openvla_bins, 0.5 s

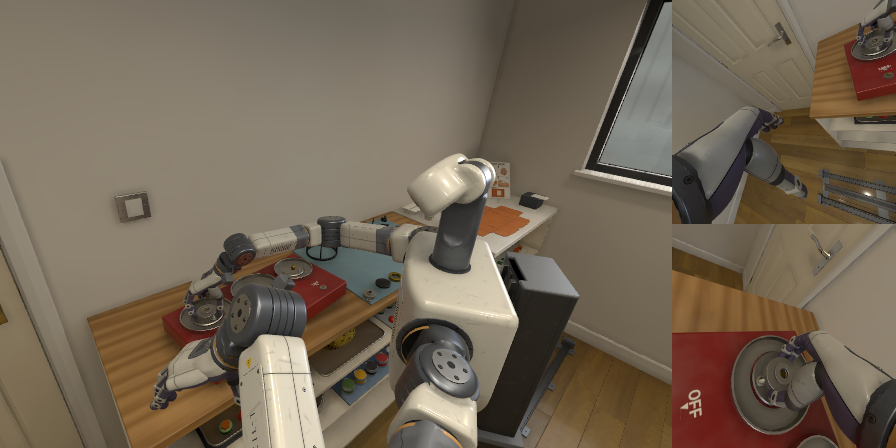R -380 254 965, -6 90 42, -99 0 -15, 51, tips 15 13 125, 24 79 126, 6 80 126, -10 43 56, -22 42 51. L -191 263 502, -6 90 42, 97 15 -18, 96, tips 15 12 123, 21 -106 124, 4 -106 125, -13 -107 122, -28 -104 102. Base. Camera 754, 6 -90 -42

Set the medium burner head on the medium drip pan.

129 119 125 128 128 128 202 128 105 129 128 147 129 128 148 128 128 126 131 128 127 131 128 128 128 128 128 128 255 128 128 128 128 128 128 128 128 128 128 128 128 128 128 128 128 128 128
